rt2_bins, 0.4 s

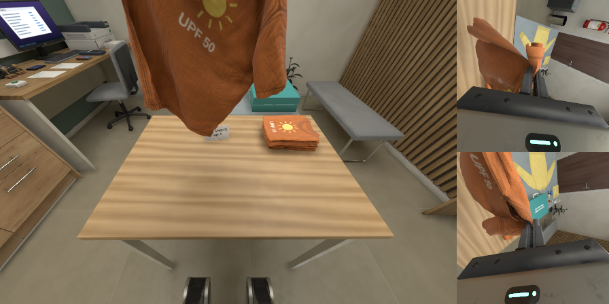R 473 -50 529, 76 1 -64, 64 1 76, 3. L 473 160 529, 76 0 -65, 65 0 76, 5. Base. Head 0 46. Camera 121 0 452, 70 0 -72, 0 -100 0

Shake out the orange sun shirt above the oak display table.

0 128 128 128 128 128 128 255 128 128 128 128 126 128 255 128 128 128 128 128
